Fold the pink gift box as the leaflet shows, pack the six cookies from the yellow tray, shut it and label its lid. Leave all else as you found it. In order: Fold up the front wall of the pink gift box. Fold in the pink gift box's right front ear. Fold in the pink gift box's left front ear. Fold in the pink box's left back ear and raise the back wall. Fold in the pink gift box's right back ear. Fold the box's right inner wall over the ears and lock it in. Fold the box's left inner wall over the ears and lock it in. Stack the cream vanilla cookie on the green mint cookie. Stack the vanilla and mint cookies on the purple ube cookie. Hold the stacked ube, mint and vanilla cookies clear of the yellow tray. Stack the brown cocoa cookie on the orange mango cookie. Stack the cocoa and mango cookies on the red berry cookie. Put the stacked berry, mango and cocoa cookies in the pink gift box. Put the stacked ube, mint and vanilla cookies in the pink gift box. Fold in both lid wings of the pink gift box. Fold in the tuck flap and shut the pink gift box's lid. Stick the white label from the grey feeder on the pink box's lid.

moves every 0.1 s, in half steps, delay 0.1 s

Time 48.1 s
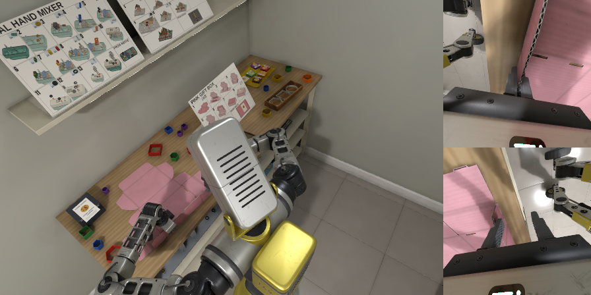C548 R460773422490599488574500433054e535716450 L415779385510599513426499567003e393717307

R432516500e436508492
R435518480
R445514458
R457510446
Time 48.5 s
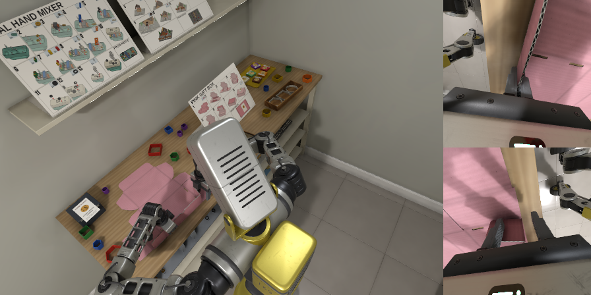C548 R447776423490599488574499433055e522718448 L415779385510599513426499567003e393717308

R475508441
R489506443500500500483
R499504460
R498502479500500500480
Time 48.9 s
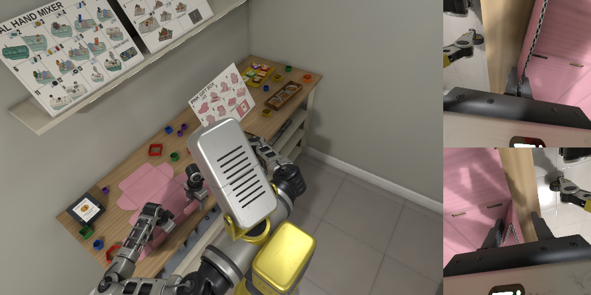C548 R441778411490599489574500432048e513721445 L415779385510599513426499567003e393717308

R482504489
R466504482498498499497
R455504469
R453504460500500500494
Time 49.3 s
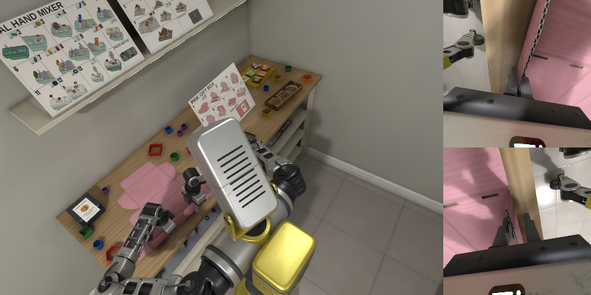C548 R438778407490599489574500432026e509722443 L416779384510599513427499568003e393717308

R469504471
R487506488498500501480 L499520496
R496514499 L498510493
R501526498 L496492493496498499525
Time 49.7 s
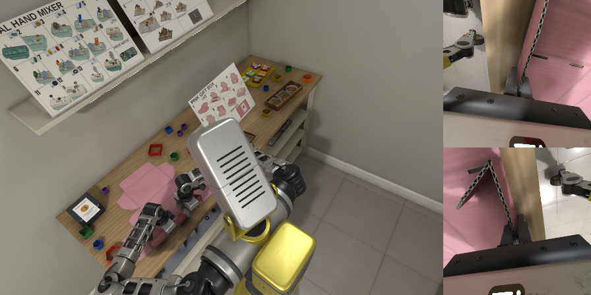C548 R431779401489599489574500432003e502723439 L416779385510599513427499568003e393717308

R500536500 L496454493
R503546503 L494414492
R509546507 L490398485
L486410467502500499540
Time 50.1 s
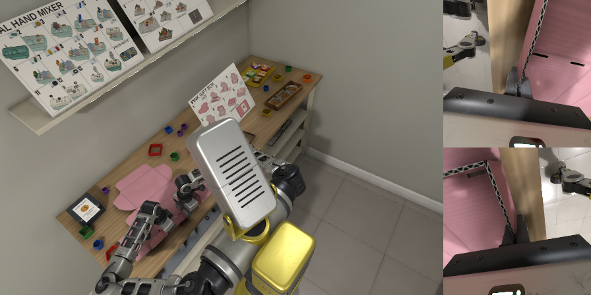C548 R430780400487598487574501433003e502724438 L415772383510599511426500567003e392714307

L486442440501500498540
R499502502500500500500 L501516511500500500516
hold
L505516526
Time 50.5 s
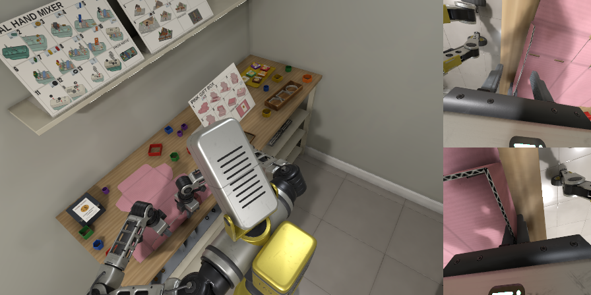C548 R431782401489599489574501433003e502725438 L413762378509599513425498567054e390710301

hold
R501502498
L499500498
R500506500499500498500 L495488480498500499500
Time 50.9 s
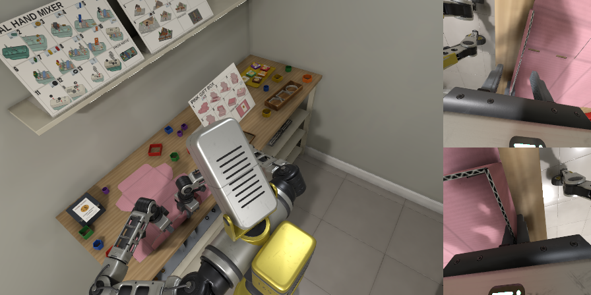C548 R431782401489599489574501433003e502725438 L413764381509599513426499567054e390711304

R500512500 L493476459499500498500
R500516500499500498500 L494480440
R500520500 L497494429
L498502425
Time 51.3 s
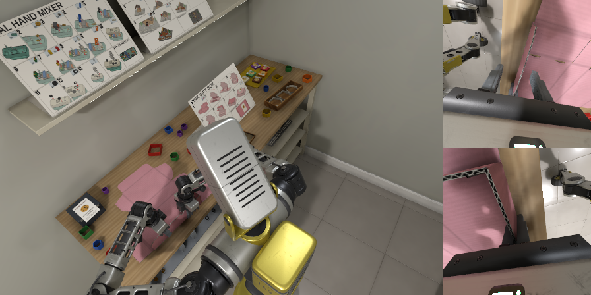C548 R431782401489599489574500433003e502724438 L413760373510599512426499567054e389709296

L497510431
L491540458
L484568491
L469566521
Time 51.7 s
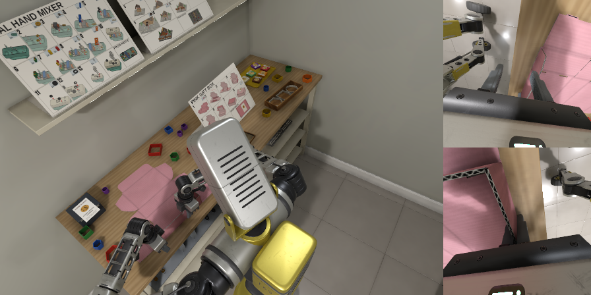C548 R431782401489599489574500433003e502725438 L412763359510599513426499567054e391708282

L458544538e499514535
L460526553e496508551
L470520562e498510560
L491518568e501514563
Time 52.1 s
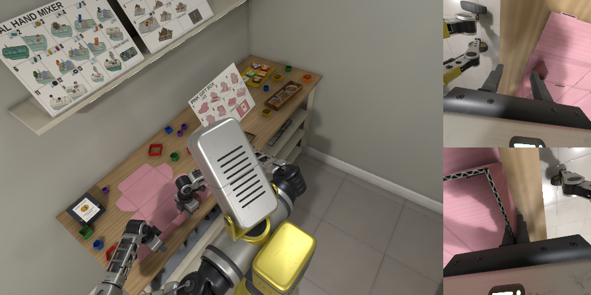C548 R431782401489599489574500433003e502725438 L405774366511599512426500567054e391712288

L513516566e505514566
L535514560
L551510547
L558508529
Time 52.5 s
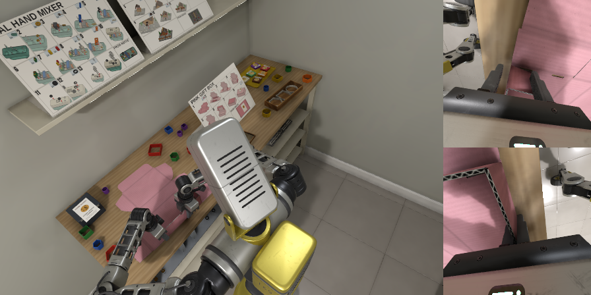C548 R431782401489599488574500433003e502725438 L407777379510599512426500567054e392715302

L556508514500500500484
L538506504
L518498503501500498474
L498474506
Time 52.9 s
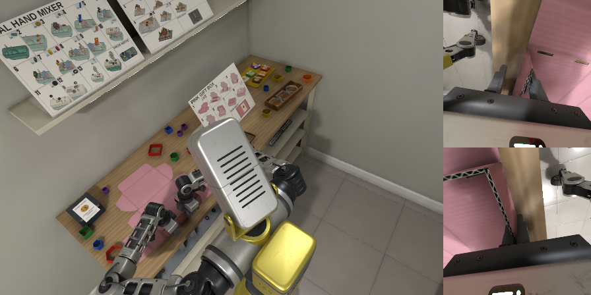C548 R431782401489599489574500433003e502725438 L418778383510599512426500567038e393718308

R499520502 L493446509
L490418507
L486412504498498499508
L472442505498484499500
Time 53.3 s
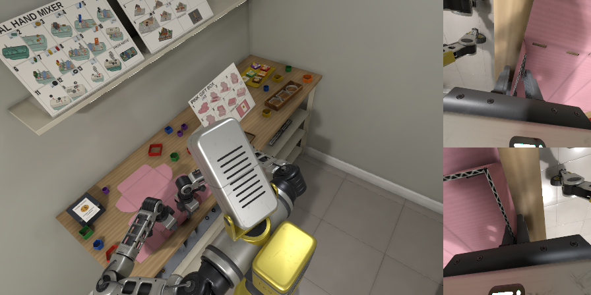C548 R431782401489599488575500434003e502725438 L417768385510599512425500567029e392714308

L457478505498470499497
L447494504498462499500
L446496506498462499496
L448496506498462499500e496488493
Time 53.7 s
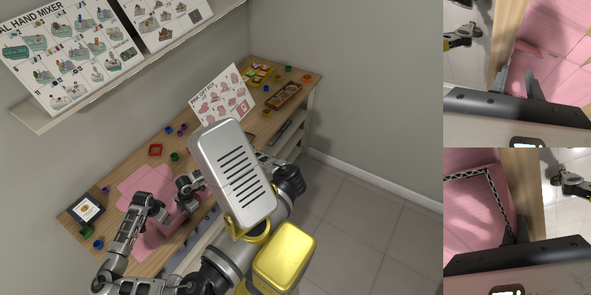C548 R431782401489599488575500434003e502725438 L410759385508599513414500552034e391710308

L449498504498462501500
L447496504498462501500
L447498504500462500496
L449500504500462500500
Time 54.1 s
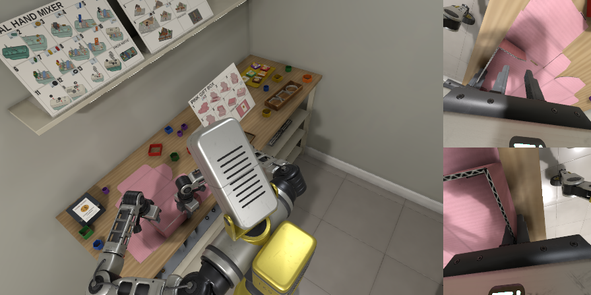C548 R431782401489599488575500434003e502725438 L399758386504599513403501526032e390708307

L451506505498462501500
L451510505498462501500
L451516505498462499495
L453522506498462499500
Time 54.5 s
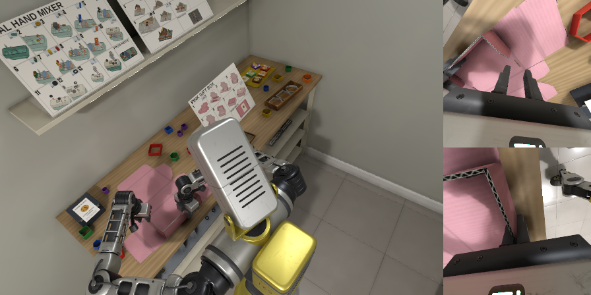C548 R431782401489599488575500434003e502725438 L389759387500599513400500497028e390708308

L455528506500462500500
L453532504499462502500
L453536504498462501495
L455538506498462501500
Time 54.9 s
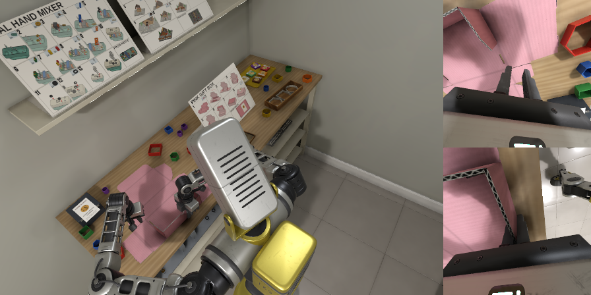C548 R431782401489599488575500434003e502725438 L379764387496599511405500469023e391710310

L455540504498462499500
L453538504500462500500
L453538504499462502495
L455540504498462501500
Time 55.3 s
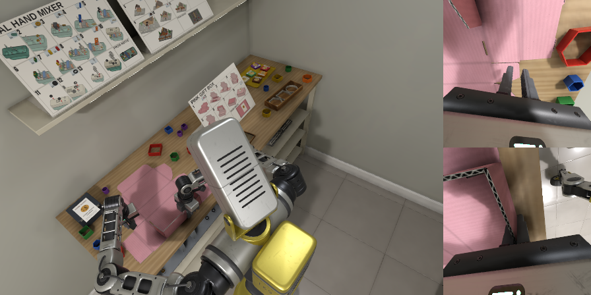C548 R431782401489599488575500433003e502725438 L369772388494599509417499444018e393713314

L457538505498466501500
L472522503500478500500
L489508501
hold
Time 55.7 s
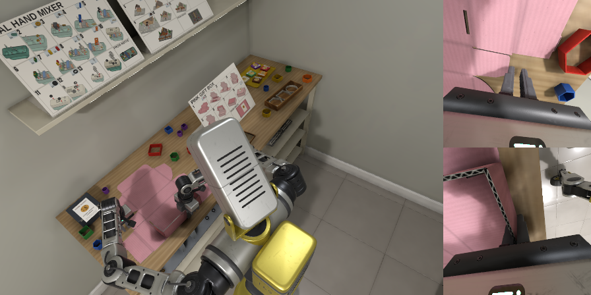C548 R431782401490599488575500433003e502725438 L362779388491599506433498426013e395715320

L499502502500500500503
L498502501500500500503e498494501
L498502501500500500495e498494501
Le498496501
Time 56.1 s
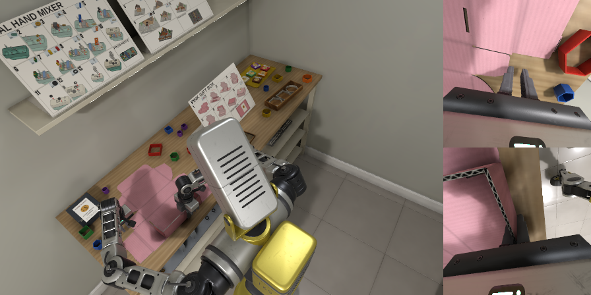C548 R431782401489599488575500433003e502725438 L361779388491599506433499425016e395714320

hold
hold
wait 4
L498504501
L497506503
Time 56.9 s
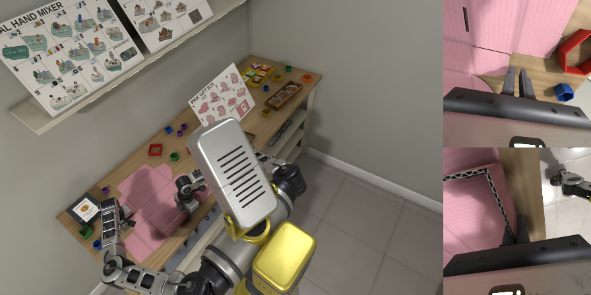C548 R431782401489599488575500433003e502725438 L361778388491599506433499425010e395714320

hold
hold
hold
L500516500
L502528499
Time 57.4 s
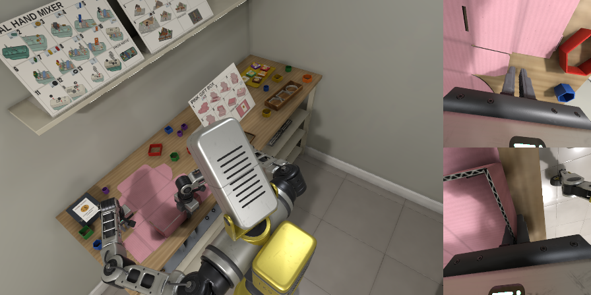C548 R431782401489599488575500433003e502725438 L361779389491599506433499425010e395714320

L505524504
L507512510
L506506510
L506502508
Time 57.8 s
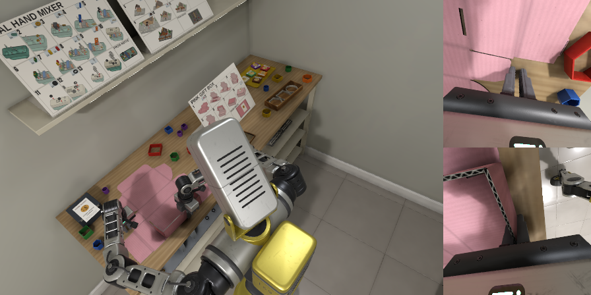C548 R431782401489599488575500433003e502725438 L362783389491599506433498425009e396716321

L506490508
L507474510505500497500
L510464515510500493500
L513460520515500490500
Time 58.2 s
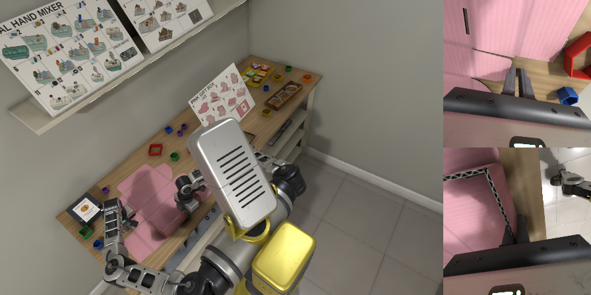C548 R431782401489599488575500433003e502725438 L362780390491599506434499425008e396715321

L517458528518502488500
L522460533517502490506
L526468542509500496500
L530478550501500502511
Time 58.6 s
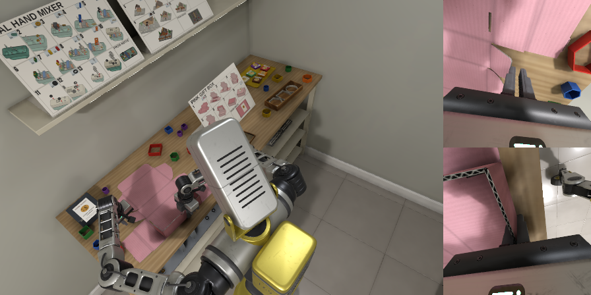C548 R431782401489599489574500433003e502725438 L365771394497598517434511426010e394713318

L532488555495500509500
L530494550492500514508
L531496546490500512500
L529496544492500508506e523484550
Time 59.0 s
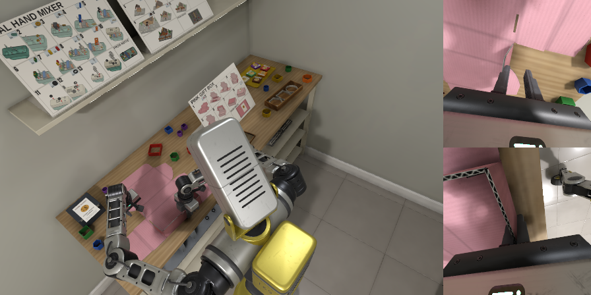C548 R431782401489599489574500433003e502725438 L372767404491598515434505425028e397711327

L532498542e521486543
L527504537
L504516514
L478528490
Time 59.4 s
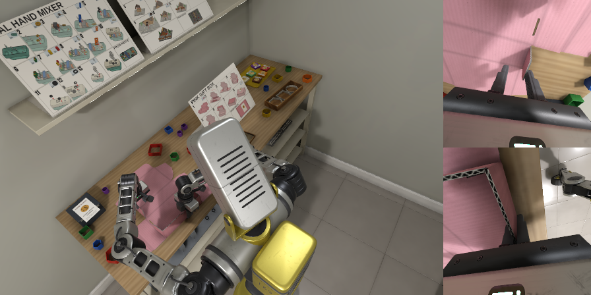C548 R431782401489599489574500433003e502725438 L379767412487599511433500425034e402709336

L469538479
L469538483500500500486
L478530490
L485518494
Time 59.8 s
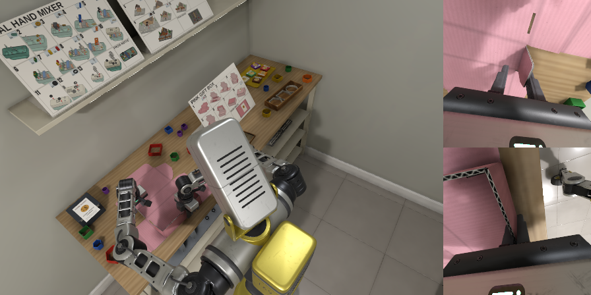C548 R431782401489599489574500433003e502725438 L374773409487599511434500425024e402712335

hold
L496504499
L498504501500500500480
hold
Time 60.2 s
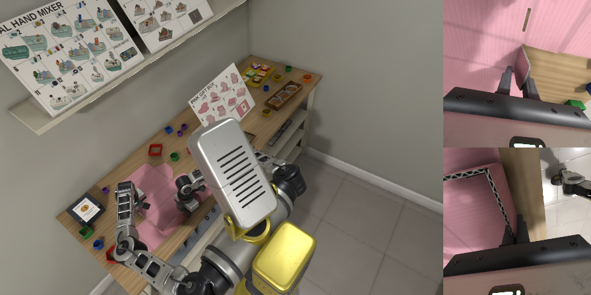C548 R431782401489599489574500433003e502725438 L372775409487598511434500425020e402713334

hold
hold
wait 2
L504492495505500505500
L513480491509502511500
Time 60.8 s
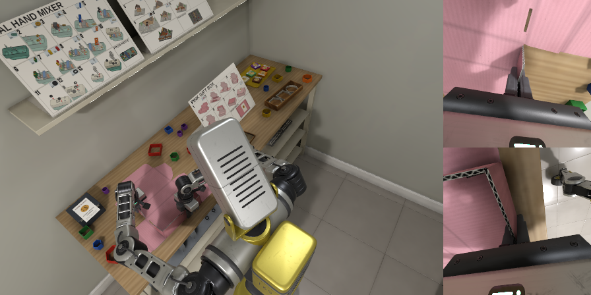C548 R431782401489599489574501433003e502725438 L372775409487598512433500426002e402713334

L521476483509502513500
L531480478509502511500
L536486475510502509500
R501520502497502495500 L541492472509504507500
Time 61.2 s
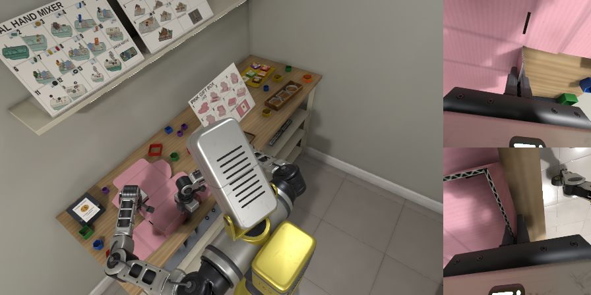C548 R431782401488599489575501434003e502725438 L375771406476595520434499425002e396713323

L545500473507504506500
L545506473509504507500e489504457
L545514473509506507500
L544522475509506507500
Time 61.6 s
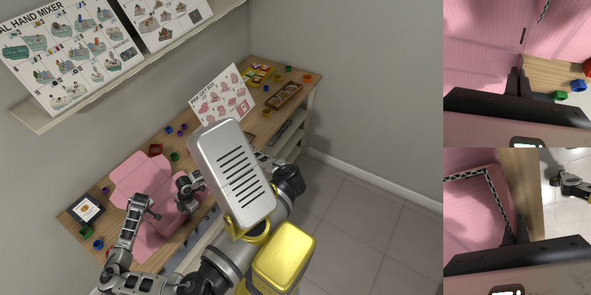C548 R431782400490599488576499435003e502725438 L380770400467590528435499424003e393715313

L542528476505506504500
L539534480502506501500
L527542491505506504500
L514548502508504508500
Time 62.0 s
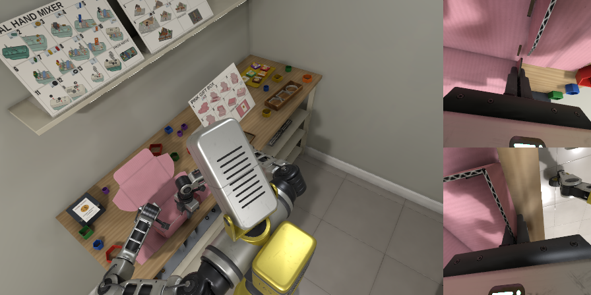C548 R431782400490599487576499435003e502725438 L386773395460585534434500425003e393718306

L504552509509504511500
L497552512508504508500
L495544509505504504500
R501522502 L496536507502504501500
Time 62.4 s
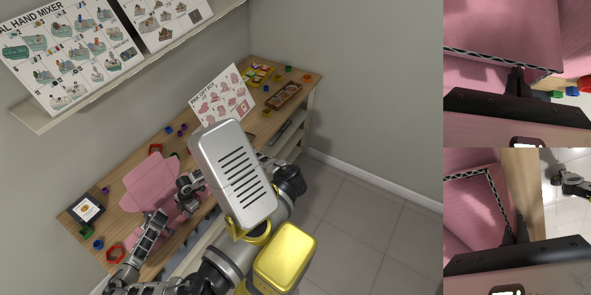C548 R431782401489599488575500434003e502725438 L387778395452577542434500425002e395723304

hold
hold
hold
L496526505495500495500
